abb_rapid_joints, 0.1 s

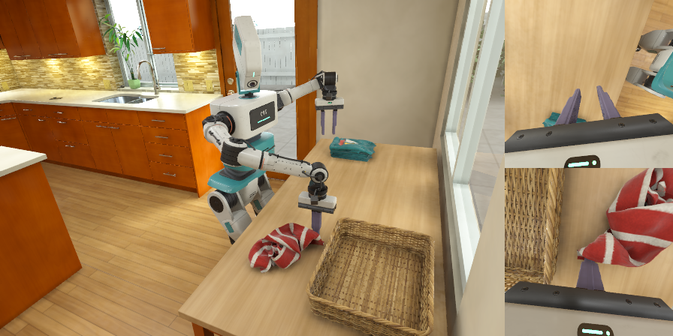R joints 91 37 -108 72 93 -75 114, 560 -283 815, 0 -5 -100, -98 -17 0, 0. L joints 115 54 -92 117 -69 100 5, 375 226 1042, 0 0 -100, -85 -52 0, 40. Torso joints 335. Base. Camera 983 -1164 1558, -57 71 -42, 80 59 -8
T_ROB_R: MoveAbsJ [90.5,37.4,-107.6,71.9,93.5,-75.0,114.3], vmax, fine, tool0;
T_ROB_R: g_MoveTo 0.0;
T_ROB_L: MoveAbsJ [114.9,54.5,-91.6,116.6,-68.5,99.9,5.1], vmax, fine, tool0;
T_ROB_L: g_MoveTo 39.9;
Set_torso [334.6];
Set_base [0.0,0.0,0.0];

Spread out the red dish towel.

T_ROB_R: MoveAbsJ [89.7,39.3,-106.7,72.2,94.7,-74.2,111.8], vmax, fine, tool0;
T_ROB_R: g_MoveTo 40.0;
